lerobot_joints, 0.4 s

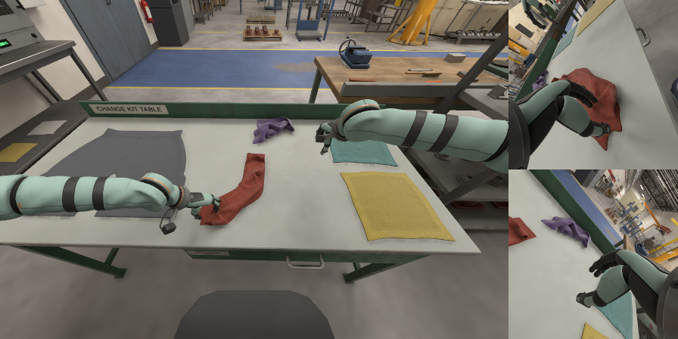R joints 84 70 -78 107 73 -70 89, 579 -225 367, 9 0 -100, 100 0 9, 44, tips 12 11 104, 18 68 105, 3 68 105. L joints 70 73 -87 126 67 -40 34, 396 153 237, -2 3 -100, -53 85 4, 43, tips 12 -11 105, 18 -67 105, 3 -68 105. Torso joints 243. Base. Head 0 42. Camera 142 1 749, 65 0 -76, 0 -100 0
{"right_j1.pos": 84.4, "right_j2.pos": 69.9, "right_j3.pos": -77.8, "right_j4.pos": 107.2, "right_j5.pos": 73.1, "right_j6.pos": -70.3, "right_j7.pos": 88.6, "right_grip.pos": 54, "right_thumb_x.pos": 12.2, "right_thumb_y.pos": 11.3, "right_thumb_z.pos": 104.3, "right_index_x.pos": 17.8, "right_index_y.pos": 67.6, "right_index_z.pos": 105.1, "right_middle_x.pos": 3.4, "right_middle_y.pos": 67.6, "right_middle_z.pos": 104.9, "left_j1.pos": 70.1, "left_j2.pos": 72.6, "left_j3.pos": -86.7, "left_j4.pos": 126.2, "left_j5.pos": 67.2, "left_j6.pos": -39.9, "left_j7.pos": 34.4, "left_grip.pos": 54, "left_thumb_x.pos": 12.3, "left_thumb_y.pos": -11.3, "left_thumb_z.pos": 104.6, "left_index_x.pos": 17.6, "left_index_y.pos": -67.2, "left_index_z.pos": 104.8, "left_middle_x.pos": 3.1, "left_middle_y.pos": -67.6, "left_middle_z.pos": 105.1, "t1.pos": 242.8, "forward.pos": 0.0, "left.pos": 0.0, "turn_left.pos": 0.0, "pan.pos": 0.1, "tilt.pos": 41.9}

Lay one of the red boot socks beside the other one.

{"right_j1.pos": 84.4, "right_j2.pos": 69.9, "right_j3.pos": -77.8, "right_j4.pos": 107.1, "right_j5.pos": 73.1, "right_j6.pos": -70.3, "right_j7.pos": 88.6, "right_grip.pos": 54, "right_thumb_x.pos": 12.3, "right_thumb_y.pos": 11.1, "right_thumb_z.pos": 104.2, "right_index_x.pos": 17.8, "right_index_y.pos": 67.8, "right_index_z.pos": 105.1, "right_middle_x.pos": 3.4, "right_middle_y.pos": 66.9, "right_middle_z.pos": 104.9, "left_j1.pos": 65.5, "left_j2.pos": 71.6, "left_j3.pos": -85.9, "left_j4.pos": 124.1, "left_j5.pos": 61.6, "left_j6.pos": -35.7, "left_j7.pos": 33.5, "left_grip.pos": 54, "left_thumb_x.pos": 12.4, "left_thumb_y.pos": -11.4, "left_thumb_z.pos": 104.4, "left_index_x.pos": 17.6, "left_index_y.pos": -67.3, "left_index_z.pos": 104.8, "left_middle_x.pos": 3.2, "left_middle_y.pos": -67.2, "left_middle_z.pos": 104.6, "t1.pos": 242.8, "forward.pos": 0.0, "left.pos": -0.1, "turn_left.pos": 0.0, "pan.pos": -0.1, "tilt.pos": 41.9}
